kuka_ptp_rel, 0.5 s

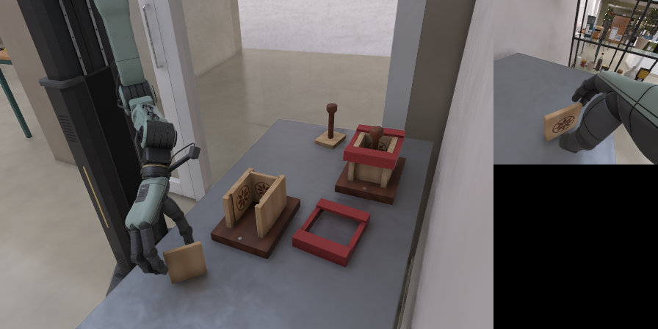R joints 41 -4 104 -23 -58 66, 454 -379 75, 42 -11 -90, -7 -99 9, 75, tips 20 8 149, 31 102 150, 8 102 150, -13 48 80. Torso joints 751. Base. Camera 878 -772 635, -41 73 -54, 89 44 -9

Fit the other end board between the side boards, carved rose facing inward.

PTP_REL {A1 5.48, A2 2.78, A3 0.86, A4 15.93, A5 -1.95, A6 -28.44}
GRIP(59.3)
SET_thumb({thumb_x 0.0, thumb_y 6.0, thumb_z 0.0})
SET_index({index_x -0.1, index_y -7.4, index_z 0.0})
SET_middle({middle_x 0.0, middle_y -7.9, middle_z 0.1})
